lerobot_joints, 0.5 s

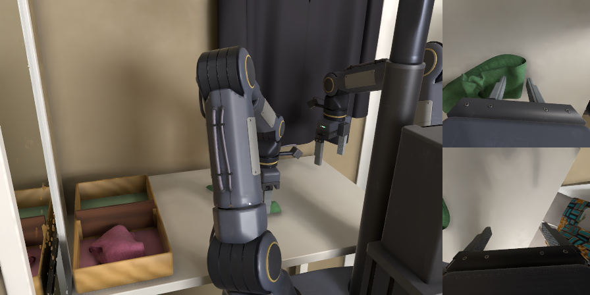R joints -16 22 -14 89 -16 71 -16, 475 -231 97, 1 0 -100, 42 -91 0, 110. L joints -41 29 -9 108 -15 56 -54, 373 28 26, -1 0 -100, -99 11 1, 44. Torso joints 292. Base. Camera -502 424 580, 88 -28 -38, -30 -95 1
{"right_j1.pos": -16.4, "right_j2.pos": 21.7, "right_j3.pos": -13.9, "right_j4.pos": 89.3, "right_j5.pos": -15.6, "right_j6.pos": 71.0, "right_j7.pos": -16.5, "right_grip.pos": 100, "left_j1.pos": -41.3, "left_j2.pos": 29.1, "left_j3.pos": -9.5, "left_j4.pos": 108.0, "left_j5.pos": -14.9, "left_j6.pos": 55.5, "left_j7.pos": -53.6, "left_grip.pos": 40, "t1.pos": 291.9, "forward.pos": 0.0, "left.pos": 0.0, "turn_left.pos": 0.0}

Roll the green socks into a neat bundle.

{"right_j1.pos": -16.4, "right_j2.pos": 21.7, "right_j3.pos": -13.9, "right_j4.pos": 89.3, "right_j5.pos": -15.6, "right_j6.pos": 71.0, "right_j7.pos": -16.5, "right_grip.pos": 100, "left_j1.pos": -41.0, "left_j2.pos": 29.6, "left_j3.pos": -9.5, "left_j4.pos": 108.7, "left_j5.pos": -15.2, "left_j6.pos": 54.0, "left_j7.pos": -53.7, "left_grip.pos": 3, "t1.pos": 291.8, "forward.pos": -0.1, "left.pos": -0.2, "turn_left.pos": 0.0}
